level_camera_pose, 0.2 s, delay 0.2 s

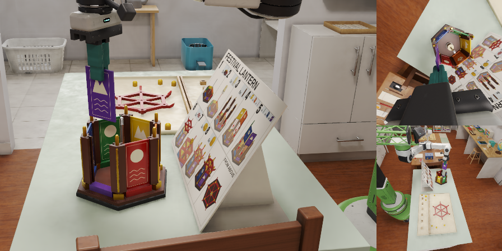R -170 272 892, 0 100 1, 51 -1 86, 3. Base. Camera 557, 1 39 92, 100 -2 0
R458568473500600501551499586003 B500500500

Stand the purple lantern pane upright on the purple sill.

R457577470500600500548500588000
